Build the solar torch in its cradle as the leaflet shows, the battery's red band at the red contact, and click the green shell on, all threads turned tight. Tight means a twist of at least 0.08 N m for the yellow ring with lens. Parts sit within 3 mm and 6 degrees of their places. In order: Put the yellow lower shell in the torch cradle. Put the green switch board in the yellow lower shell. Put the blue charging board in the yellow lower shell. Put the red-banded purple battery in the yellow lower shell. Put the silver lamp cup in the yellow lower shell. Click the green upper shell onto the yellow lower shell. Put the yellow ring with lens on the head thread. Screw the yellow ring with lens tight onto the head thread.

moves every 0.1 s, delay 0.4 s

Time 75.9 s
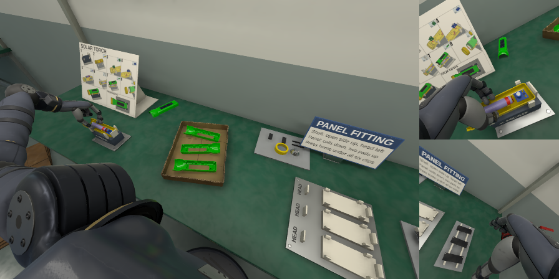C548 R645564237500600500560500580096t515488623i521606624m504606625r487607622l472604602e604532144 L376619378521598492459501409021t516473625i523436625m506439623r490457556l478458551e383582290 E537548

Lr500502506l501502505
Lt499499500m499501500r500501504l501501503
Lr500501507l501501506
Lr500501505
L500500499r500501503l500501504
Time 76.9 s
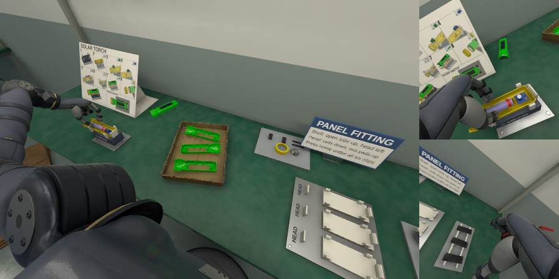C548 R645564237500600500560500580096t515488623i521606624m504606625r487607622l472604602e604532143 L376616378521597491459500409023t515472625i524434625m506434625r490460565l479461559e383581290 E537548

Lt500494500i500505500m500504500
Lm500504500
Lt500495500i500505500m500504500
Lt500495500i500505500m500504500
Lt500495500i500505500m500504500
Lt500495500i500505500m500504500
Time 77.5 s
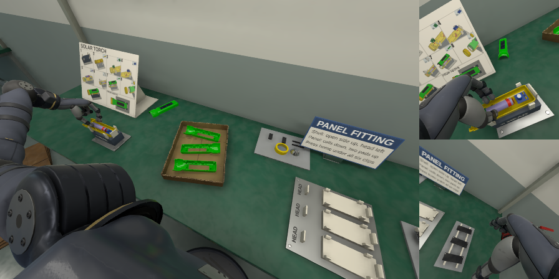C548 R645564237500600500560500580096t515488623i521606624m504606625r487607622l472604602e604532144 L376616378521597491459500409016t515468625i524437625m506437625r490460566l478461559e383581290 E537548

Lt500495500i500505500m500504500
Lt500495500i500505500m500505500
L504501499502501505500i500504500m500505500
L508502497505502511500t500495498i500502499m500501499
L510503496506502513500t501492496i499502498m500502498r500500499l501499499
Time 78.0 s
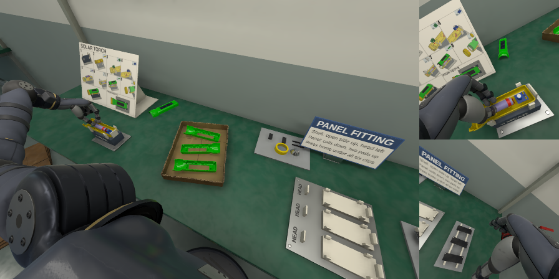C548 R645564237500600500560500580096t515488623i521606624m504606625r487607622l472604602e604532144 L376616378521597491459500409002t515461625i524445626m506443625r490460566l478461559e383581290 E537548

L510505496506502513500r500500498l501499498
L507507498504502509500r500500497
L504509499t502493498l500500498
L501511500
L500514501
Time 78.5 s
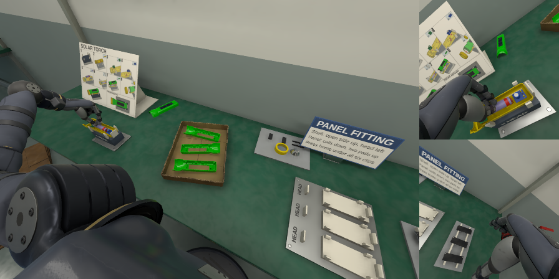C548 R645564237500600500560500580096t515488623i521606624m504606625r487607622l472604602e604532144 L378617378505600497457500410000t514458624i523449625m506444625r490460565l479461559e382582285 E537548

L499514501
hold
L498513501499500499500
hold
hold
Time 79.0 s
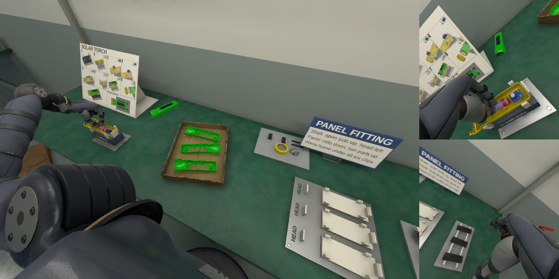C548 R645565238500600500560500580096t515488623i521606624m504606625r487607622l472604602e604532145 L379618378499600501456501410000t513460624i523449624m506444625r490460563l479460557e381584282 E537548

L498515501
L498517501
hold
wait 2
L498519502
L498521502
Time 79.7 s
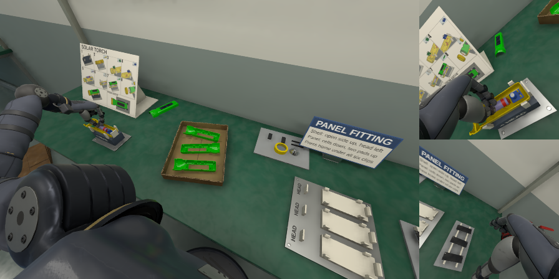C548 R645565238500600500560500580096t515488623i521606624m504606625r487607622l472604602e604532145 L379618378499600502456501410000t513460624i523450624m506444625r490460563l479460557e381584282 E537548

hold
L497521501
hold
hold
hold
L497523502
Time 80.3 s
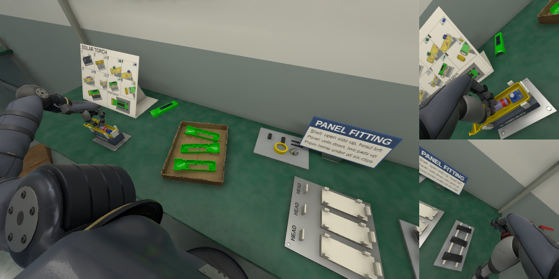C548 R644565238500600501560500580096t515488623i521606624m504606625r487607622l472604602e603532145 L379618379499600502456501410000t513461625i523450624m506444625r490460563l479460557e381584283 E537548

L497525502
hold
hold
hold
L497511501e502505500
L497497501
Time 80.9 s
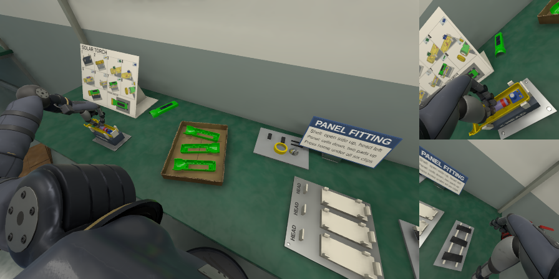C548 R644565238500600501560500580096t515488623i521606624m504606625r487607622l472604602e603532146 L379618379499600502456502410000t512461625i523450624m506445625r490460563l479460557e381584283 E537548

L498483502
L499472501
L501478498t501494498i500502500r500499499
R501501499 L501491498t501493498m500502499
Lt502492497i499504499m500503499r500499499l500500499
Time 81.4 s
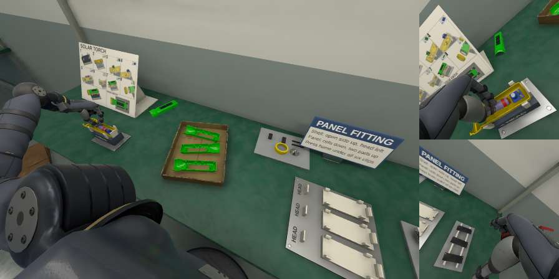C548 R645564237500600500560500580096t515488623i521606624m504606625r487607622l472604602e605532143 L380617377499600500456500410000t514458624i523449624m506445625r490460563l479460557e382584280 E537548

Lt502491496r500500499
R500501500 L500501501t502490496i499505498m499504498r500500499
L501500500t502489496r500500499l500499499
L496501502t501497499i499502499m500501499r500500497l501499498
R500500500 L486505506t501499500i499501500m501500500
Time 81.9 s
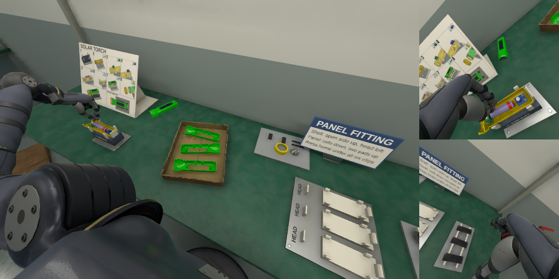C548 R645564238500600500560500580096t515488623i521606624m504606625r487607622l472604602e604532143 L379610377500600500456500410000t515455623i524448625m506446624r490459562l479460556e381581282 E537548

L479507509r500499499l500500499
L477507509
L480508508l500500501
L486510506r500500501
L493510502
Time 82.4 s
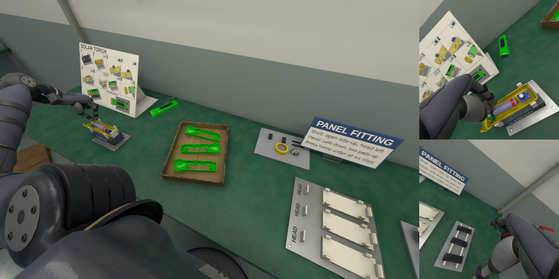C548 R645565237500600500560500580096t515488623i521606624m504606625r487607622l472604602e604532144 L376611379500600500456500410000t514456624i523448625m506446624r490459559l479459554e381580284 E537548

L499508500
L503505498
L504502498
L504500498e501505498
L504500498
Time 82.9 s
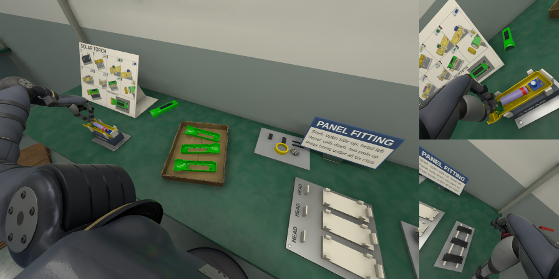C548 R645565237500600500560500580096t515488623i521606624m504606625r487607622l472604602e604532143 L368616382500600500456500410000t514457624i523448625m507446624r490458560l478460555e382579289 E537548

L504499498
L505496498
L510495496
L517497494
L523501491
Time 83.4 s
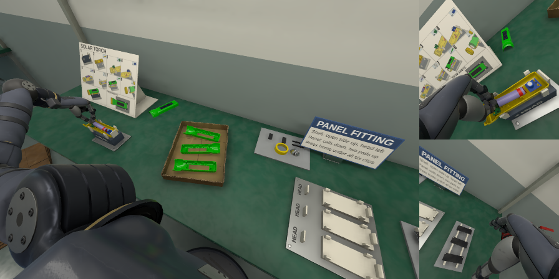C548 R645565237500600500560500580096t515488623i521606624m504606625r487607622l472604602e604532143 L370616381500600500456500410000t514457624i523449625m507446624r490458560l478460555e382581287 E537548

L528504488
R505502497 L531506487i503497501
R506504498 L505496499500500501500t503495498i503496501 B500500500
L502500498t503495498
R505503501
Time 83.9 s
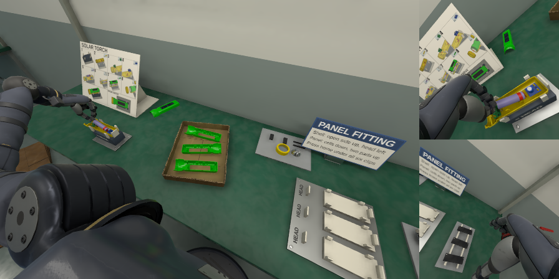C548 R645564237500600500560500580096t515488623i521606624m504606625r487607622l472604602e606532143 L374614381498600504457502410000t513459624i521452624m507446624r490458560l478460555e384581284 E537548

hold
R496497501 L495502500
R498499502 L496501499
Lt501497500
R502502500 Lt502496500i500501500
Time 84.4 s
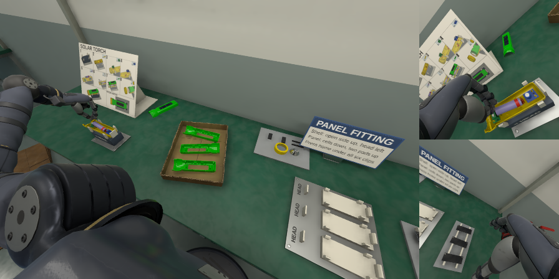C548 R644565237500600500560500580096t515488623i521606624m504606625r487607622l472604602e603532144 L374611381497600504458502409000t514457623i523449625m507446624r490458560l478460555e380581283 E537548

L501499500
R499499499 L500500501
R500499498 L501500501
L501500501t501501500i500495501m499502499
Lt500517503i501482504m498510488r500501501
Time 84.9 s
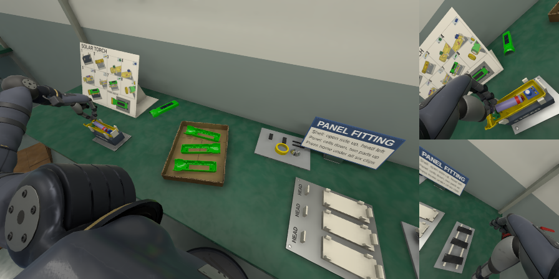C548 R644565238500600500560500580096t515488623i521606624m504606625r487607622l472604602e604532144 L374612380497600504458502409000t514457624i524448625m507446625r490458560l478460555e381581283 E537548

Lt500529504i498466504m498514472r499500502l500500501
Lt501545500i493462500m501510460r500502503l501501503
Lt501541496i494468496m501500464r500502503l501502503
Li495479495r500501503l501501503
R500501500 Li496489497l500500502
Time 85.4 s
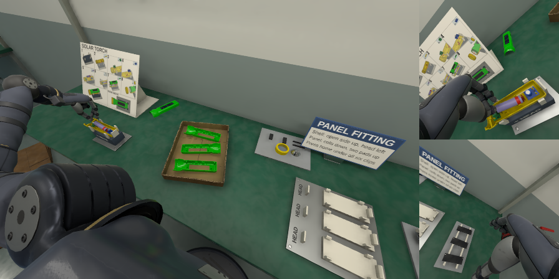C548 R645565237500600500560500580096t515488623i521606624m504606625r487607622l472604602e604532144 L374612381497600504458502409006t514466626i525436628m505453616r490459561l478460555e381581284 E537548

hold
Lr500499501l500500501
hold
L501500500501500501500t500489501i500513502r500500501
L502501499501501503500t500483501i500519502
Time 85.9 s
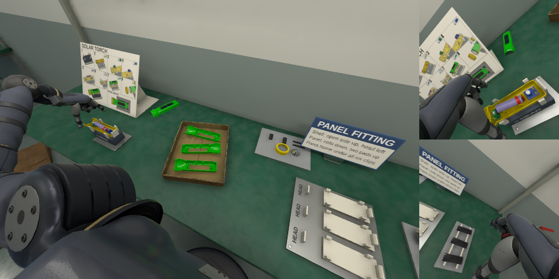C548 R645565237500600500560500580096t515488623i521606624m504606625r487607622l472604602e604532144 L374612381497600504458503409071t515512623i516395624m506456574r490460565l479461559e381581284 E537548

L503501498502501505500t500485501i500516501
L503501498502501505500t500488500i500512500
L503502499502502505500t500486500i500512500
L503502499502502506500t500487500i500512500
L504502499502502506500t500489500i500512500
L504501499502501505500t500491500i500511500
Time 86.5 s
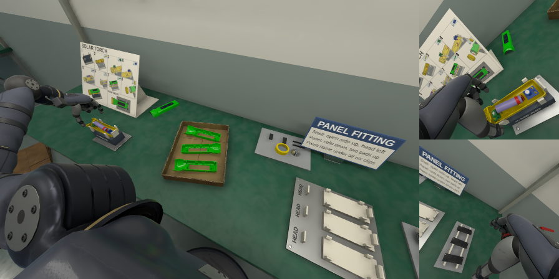C548 R645565237500600500560500580096t515488623i521606624m504606625r487607622l472604602e604532143 L375612381493600506457502410048t515497624i515412625m506456574r490460566l479461560e381581282 E537548

L503501499502501505500t500491500i500505500
L503501499502502505500t500501500i500502500
L503501499501502505500t501492498i501511497m500500499r500500499l500500499
L502501499t500497500i500502500m500501500r500499500l501500500
Lt501490498i501508498m500500499r500500499l500500499
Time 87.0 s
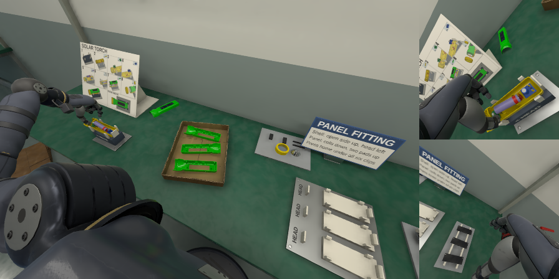C548 R645565237500600500560500580096t515488623i521606624m504606625r487607622l472604602e604532144 L376613380483598510454501411022t515480624i515430626m506456574r490460566l479461560e381582279 E537548

Lt499502501i499496501m500500501r500500501l500500501
Lt499501501
hold
hold
hold
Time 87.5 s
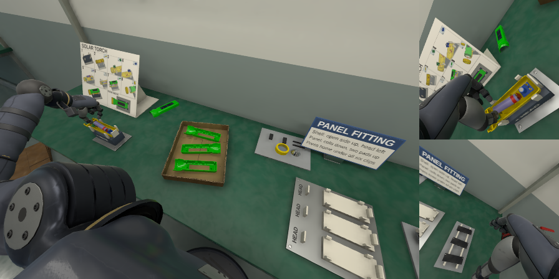C548 R645565237500600500560500580096t515488623i521606624m504606625r487607622l472604602e604532144 L377613380477597512452500412009t516471624i516437625m506457574r490460566l479461559e381582277 E537548

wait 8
L500508500499501499500e503507502
L500515501499501497500e503507503
L499515501499501498500e502504501
L499511500
L500506499500500500500
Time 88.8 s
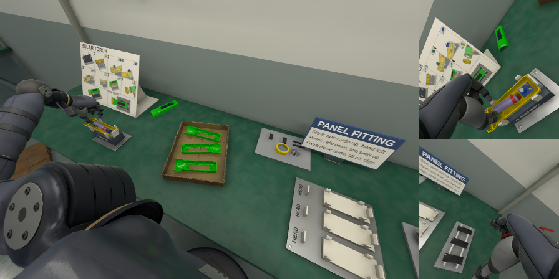C548 R645565237500600500560500580096t515488623i521606624m504606625r487607622l472604602e604532144 L377613380477597512452500412012t515472625i515434625m506457575r490460567l479461560e381582277 E537548

L500502499
hold
hold
Lt501494499i500503500
Li500504500
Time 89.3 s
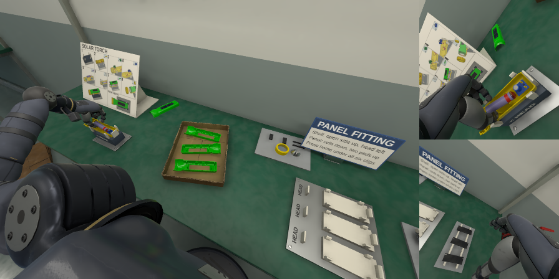C548 R645565237500600500560500580096t515488623i521606624m504606625r487607622l472604602e604532143 L377620380480597511451500413012t515472625i515434625m506457575r490460567l479461560e382584278 E537548

Lt500494500i500504500
Li500505500
Lt500499499i500503499r500500499l500500499
Lt501493497i501509497m500500498r500500498l500500498
Lt502487495i503514495m500500497r500500497l501500497
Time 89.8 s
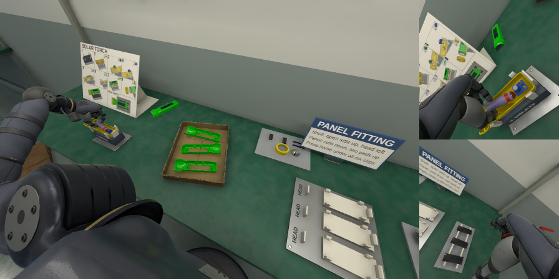C548 R645565237500600500560500580096t515488623i521606624m504606625r487607622l472604602e604532144 L377620380480597511451500413006t515468624i515436625m506457574r490460567l479461560e382584278 E537548

Lt502485495m500500497r500500497
Li502515495m500500497r500500497l501499497
Lm500500497r500500497
Lt502488497m500500497r500500497l500500498
Lm500500497r500500497l500500498
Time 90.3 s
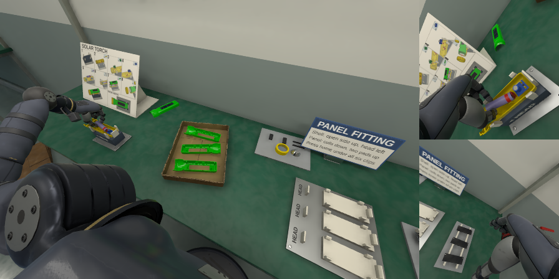C548 R645565237500600500560500580096t515488623i521606624m504606625r487607622l472604602e604532143 L377620380480597511451500413004t515466623i516438625m506456572r490460564l479461558e382584278 E537548

hold
L500500500500500499500t502488496m500500497r500499497l500499498
L499497500499499497500
L498494501497499494500m500500497l500499498
L498493501496498492500m500500497r499499499
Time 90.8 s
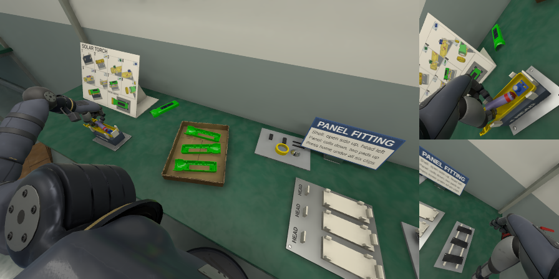C548 R645565237500600500560500580096t515488623i521606624m504606625r487607622l472604602e604532144 L377619380480597511451500413003t515466624i515438625m506456568r490460560l479460554e382584278 E537548

L498494500495497490500
L498496500495497490500
L499497501496498491500m500499499r500499499l500499499
L499498501498499494500
hold
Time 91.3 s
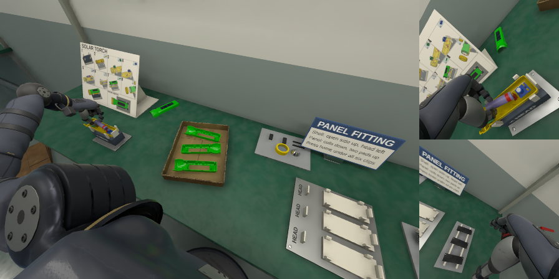C548 R645565237500600500560500580096t515488623i521606624m504606625r487607622l472604602e604532143 L377617380489599506453500412003t515465624i515439625m506456564r490459557l478459552e382583280 E537548

hold
hold
L499501500499498500500
L498503499499496499500
L497504498499496498500
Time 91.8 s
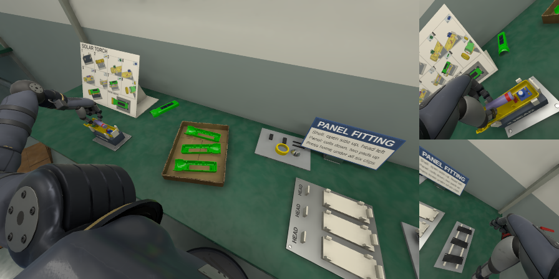C548 R645565237500600500560500580096t515488623i521606624m504606625r487607622l472604602e604532143 L377617380500600501455501411004t516465624i515439625m507455562r490458556l478458551e382582284 E537548

L497504498499496498500
hold
hold
hold
L500502500
L500503499499501499500
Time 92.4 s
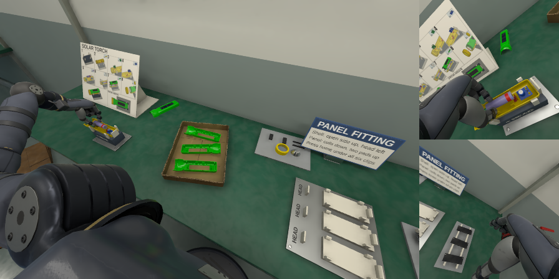C548 R645565237500600500560500580096t515488623i521606624m504606625r487607622l472604602e604532143 L376618379503600500460501408004t516465624i515439625m507455562r490458556l478458551e382582283 E537548

L500504499
L500504500500500499500
L500503500
hold
hold
Lt501491497i502511496r500499500
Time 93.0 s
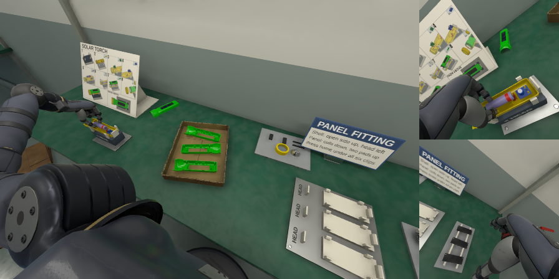C548 R645565237500600500560500580096t515488623i521606624m504606625r487607622l472604602e604532143 L376619379504600499460500408004t516465624i515439625m507455562r490458556l478458551e382582284 E537548

Lt500497499i500504499
Lt500501500i500499500r500501500
Lt500502500i500497500r500501500
hold
hold
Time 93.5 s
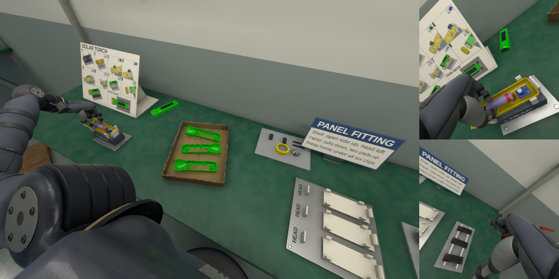C548 R645565237500600500560500580096t515488623i521606624m504606625r487607622l472604602e604532143 L376620379504600499461501408004t516466624i515439625m507455562r490457556l478458551e382583283 E537548

L500500500
L500495500
L502490500
L509490497t500502500m500500502r500501502l500501501
L515494495m500501506r500501506l501503503e500504493
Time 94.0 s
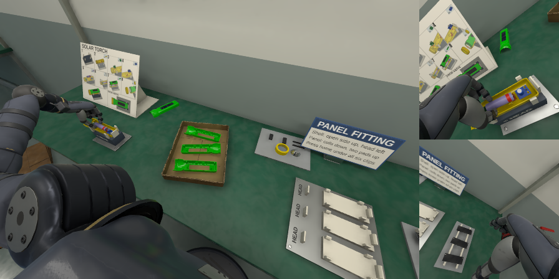C548 R645565237500600500560500580096t515488623i521606624m504606625r487607622l472604602e604532144 L376620379504600499461501408006t516467623i516437625m507455562r490458556l478458551e382582283 E537548

L511497496t500502501m500503506l500501504e501505495
Lt500502501m500501506l500501503
Lm500499504r500500502l501501505
Lm500499504r500500502
Lt500495500i500502500m500500504r500501504l501500504
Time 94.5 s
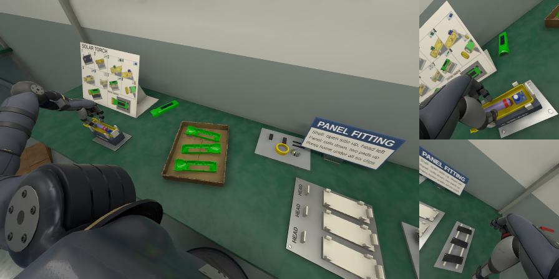C548 R645565237500600500560500580096t515488623i521606624m504606625r487607622l472604602e604532144 L380616378504600499461500408008t515469624i515436625m507456566r490459560l478460553e382582282 E537548

L498499501i500503501l500500502
L494498503t500495500r500500502
L492498504t500495500i500505500
L492499504t500495500i501507500
L492500503t500495500i501507500
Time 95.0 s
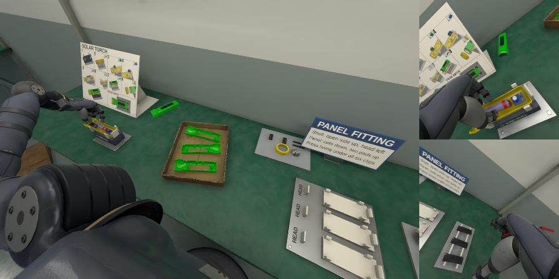C548 R645565237500600500560500580096t515488623i521606624m504606625r487607622l472604602e604532143 L380616378504600499461500408007t515469625i516436625m507457573r490460565l479461559e382583281 E537548

L493500503t500495500i501506500
L495501503t500495500i501506499
L497503502t500496498i501506498
L498504500t501487495i502515495m500500498r500500498l500499498
L500504499t500494498i501507498m500500497r500500497l501500497
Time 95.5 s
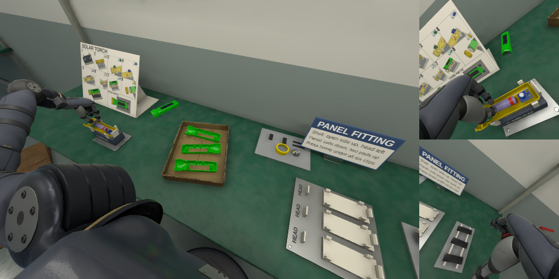C548 R645565237500600500560500580096t515488623i521606624m504606625r487607622l472604602e604532143 L376616379504600499461501408000t515461625i516445626m507457574r490460566l479461560e382582284 E537548

L503504498t500496499i501505498m500500497r500500497l501500497
L505503498t501491497i502509497m500500497r500500497l500500498
L507501497t501490497i501507497m500500497l500499498
L509499496t501490498i501505498m500500499r500499499l500499500
L510499495t501492498i500504499
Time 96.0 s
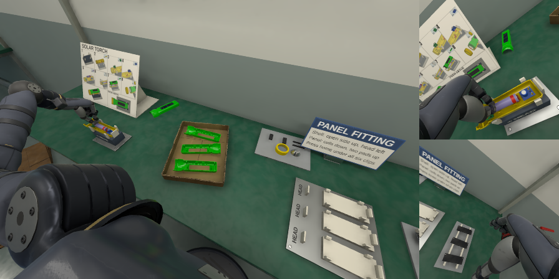C548 R645565237500600500560500580096t515488623i521606624m504606625r487607622l472604602e604532143 L375617380504600499461501408000t515460624i517449625m507457572r490460564l479461557e382581285 E537548

L509499495t500496499i499499500m500500503r500500502l500500502
L505499497m500500503r500501503l500501502
Lt500495499i500501500m500500503l500501502
Lt501496499i500500501m500500502r500500502l500501502
Lt501490497i501506498
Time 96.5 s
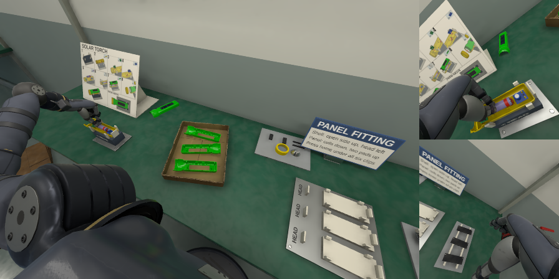C548 R645565237500600500560500580096t515488623i521606624m504606625r487607622l472604602e604532143 L379618378504600499461500408000t515460625i517450625m507457569r490459562l479460556e382582282 E537548

Lt503472488i505526488m500500497r500499498l500499498
Lr500500497l501499497
L497500502t502486494i503514494m500500497
L494500504t502498499i501502499m500500497r499500497l501499498
L495502504m500500497l500500498
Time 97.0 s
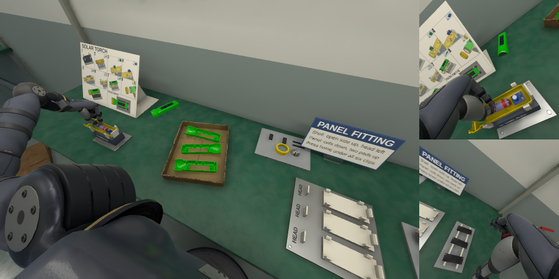C548 R645565237500600500560500580096t515488623i521606624m504606625r487607622l472604602e604532143 L380617378504600499461500408000t514458625i517448626m507457573r491460565l479461559e382583281 E537548

L497504503t501497498m500499498r500499498l500500498
L499506501i500504499r500499499l500500499
L500507500
L501508500m500500501l500500501
L501508500t501491498i501509497m500500502r500500501
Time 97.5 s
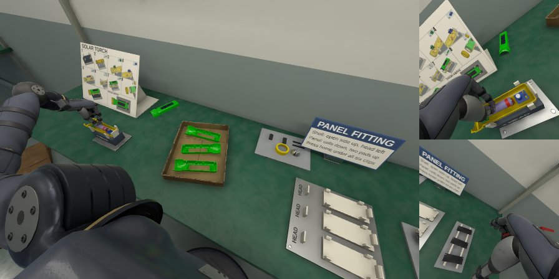C548 R645565237500600500560500580096t515488623i521606624m504606625r487607622l472604602e604532143 L378618379504600499460501408000t514459624i518448626m507457567r490459561l479460555e382582283 E537548

L501506499t502490498r500500502
Li501509497l501500501
Lm500500501
hold
hold
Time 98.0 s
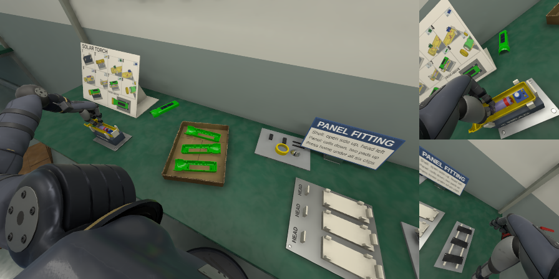C548 R645565238500600500560500580096t515488623i521606624m504606625r487607622l472604602e604532144 L378620379504600499461501408000t513459624i518449626m507456568r490459561l478460555e382583283 E537548

L501495500t503489498i501509497e500501500
L502484499e499498501
L503476499t503495499i500503499m500500501r500501501l500501501e498495501
L503475498t502497499i499501500m500501502r500501502l500501502e498493502
L502484499i499502499m500500503r500501503l500501502
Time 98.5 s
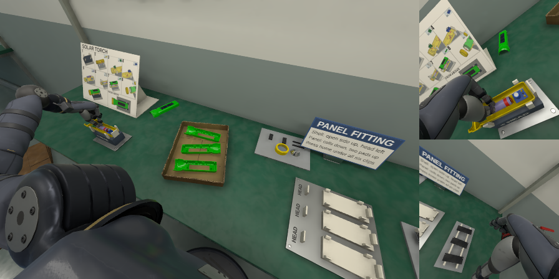C548 R645565238500600500560500580096t515488623i521606624m504606625r487607622l472604602e604532144 L378620379504600499461501408000t513459625i518450625m507456570r490459562l479460556e382583283 E537548

Lt502492497i500507498r500500502
Lt503488496i502512496m499500500r500499500
Lt503486495i502514495m500500498r500499498l500499498
Lt503488496i502513496m500500497r500500497
L500499499t503496499i501503499m500500497r500500497l501499498
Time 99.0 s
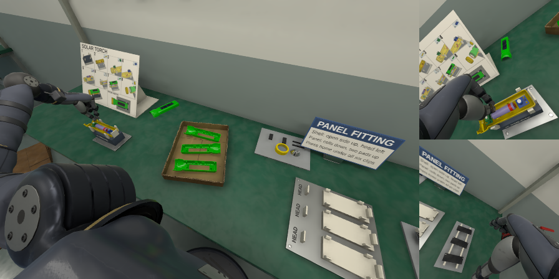C548 R645565237500600500560500580096t515488623i521606624m504606625r487607622l472604602e604532144 L380610378504600499461501408000t513458625i516448626m507456572r490460564l479461558e381581283 E537548

Lt503499499i501500500l501500499
Lt502500499i500498500m500500501r500500501l500500501
Li500499500m500500503r500500503l500501503
Lt501497499m500500504r500500503
Li500499500r500500502
